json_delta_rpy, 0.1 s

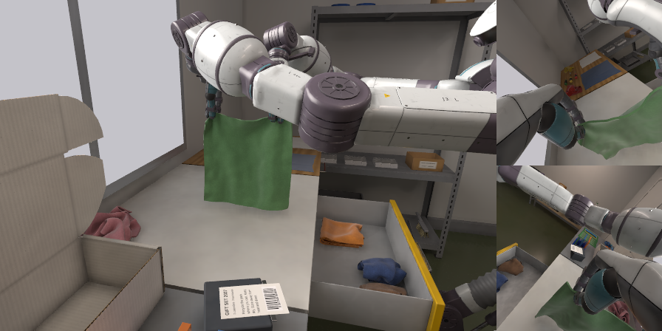R 699 -28 1122, 1 0 -100, 0 100 0, 0, tips 22 51 152, 29 68 154, 6 65 153. L 907 -30 1121, 0 0 -100, -12 99 0, 0, tips 23 -52 151, 31 -70 154, 6 -65 152. Base. Camera 574 897 1273, 22 -93 -31, -97 -23 1

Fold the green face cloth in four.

{"right": {"position": {"x": -0.5, "y": -1.0, "z": -6.6}}, "left": {"position": {"x": 0.5, "y": -1.0, "z": -6.6}}}
